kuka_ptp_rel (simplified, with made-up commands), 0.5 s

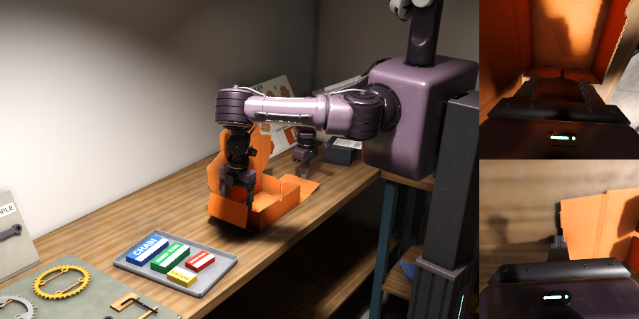R joints 79 29 -106 70 -67 -3 125, 538 -190 876, 0 -1 -100, -13 99 -1, 0. L joints 92 40 -116 93 -65 0 60, 493 211 932, 2 0 -100, -99 -14 -2, 84. Torso joints 832. Base. Camera -602 1311 1770, 64 -65 -41, -71 -70 1

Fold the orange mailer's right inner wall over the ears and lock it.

R: PTP_REL {A1 2.17, A2 0.65, A3 2.02, A4 3.14, A5 -3.53, A6 -0.10, A7 2.13}
R: GRIP(0.1)
L: PTP_REL {A1 0.00, A2 -0.08, A3 0.01, A4 -0.08, A5 -0.03, A6 0.04, A7 0.01}
L: GRIP(85.2)
